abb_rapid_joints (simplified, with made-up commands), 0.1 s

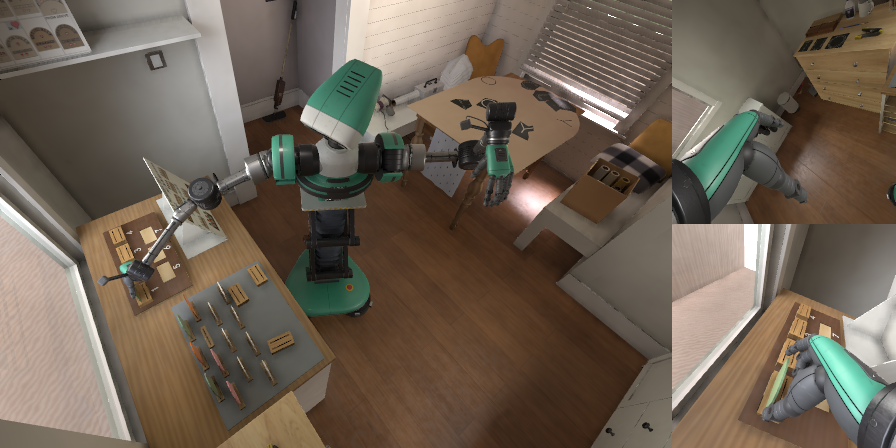R joints 57 73 -69 42 51 -80 134, 320 -812 121, 17 -30 -94, -87 -49 0, 62, tips 15 -6 124, 15 100 125, 6 43 74, -10 40 66, -22 40 59. L joints 123 76 -59 99 93 -115 23, 343 392 591, 0 0 -100, -100 0 0, 96, tips 15 12 123, 21 -106 124, 4 -106 125, -13 -107 122, -28 -104 102. Torso joints 341. Base. Camera 961 -173 1268, -60 12 -79, 12 99 6
T_ROB_R: MoveAbsJ [57.3,72.5,-69.1,41.7,50.6,-79.6,134.1], v10, fine, tool0;
T_ROB_R: g_MoveTo 62.5;
T_ROB_R: Set_thumb [14.9,-6.0,124.1];
T_ROB_R: Set_index [15.0,99.6,125.2];
T_ROB_R: Set_middle [6.0,43.4,73.9];
T_ROB_R: Set_ring [-9.9,40.5,65.6];
T_ROB_R: Set_little [-21.9,40.1,58.8];
T_ROB_L: MoveAbsJ [123.3,76.3,-59.4,99.5,92.9,-114.8,23.4], v10, fine, tool0;
T_ROB_L: g_MoveTo 96.0;
T_ROB_L: Set_thumb [15.0,12.0,123.1];
T_ROB_L: Set_index [21.1,-105.7,124.2];
T_ROB_L: Set_middle [4.0,-106.2,125.3];
T_ROB_L: Set_ring [-12.5,-106.9,121.5];
T_ROB_L: Set_little [-28.1,-104.4,102.2];
Set_torso [341.0];
Set_base [0.0,0.0,0.0];

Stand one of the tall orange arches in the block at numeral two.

T_ROB_R: MoveAbsJ [57.0,78.3,-68.1,50.3,51.7,-83.5,136.0], v400, fine, tool0;
T_ROB_R: g_MoveTo 63.0;
T_ROB_R: Set_thumb [15.1,-6.2,124.1];
T_ROB_R: Set_index [15.1,99.5,125.3];
T_ROB_R: Set_middle [6.0,43.4,74.0];
T_ROB_R: Set_ring [-10.1,40.5,65.4];
T_ROB_R: Set_little [-21.4,39.6,59.3];
T_ROB_L: MoveAbsJ [123.3,76.3,-59.4,99.6,92.9,-114.8,23.4], v10, fine, tool0;
Set_base [0.0,0.1,0.0];
